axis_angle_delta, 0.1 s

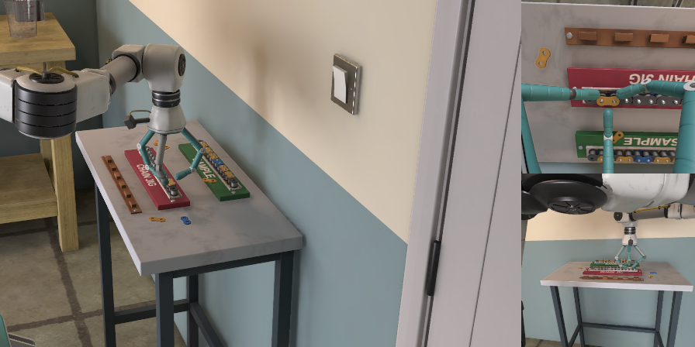R 500 -317 15, 0 0 -100, 52 85 0, 28, tips 0 -20 167, 18 10 167, -18 11 167. Base. Camera 13 -1834 756, 39 83 -40, 91 -41 3

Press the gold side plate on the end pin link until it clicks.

position: 0.0 0.0 0.1; gripper: 2.8; thumb: 0.0 -0.1 0.0; index: 0.0 0.0 0.0; middle: 0.0 0.0 0.0
